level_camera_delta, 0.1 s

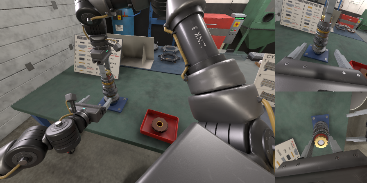R -157 290 477, 1 100 0, -15 0 -99, 50. L -179 363 356, 17 26 95, 99 0 -17, 94. Head -40 41. Camera 520, 0 66 75, 100 0 0

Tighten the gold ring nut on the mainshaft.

R500500500500444500500 L500500500
